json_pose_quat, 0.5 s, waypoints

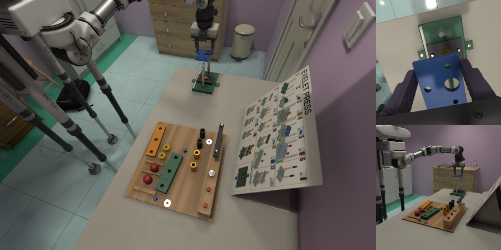R 712 261 182, 1 10 -99, 100 -4 0, 59. Base. Camera 852 -489 639, -19 56 -81, 97 26 -5
{"arm": {"position": [0.712, 0.261, 0.182], "rotation": [0.034, -0.719, -0.693, -0.039], "gripper": 0.059}, "base": [0.000, 0.000, 0.000]}

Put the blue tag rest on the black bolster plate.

{"arm": {"position": [0.711, 0.271, 0.070], "rotation": [0.034, -0.717, -0.695, -0.039], "gripper": 0.048}, "base": [-0.001, 0.000, 0.000]}
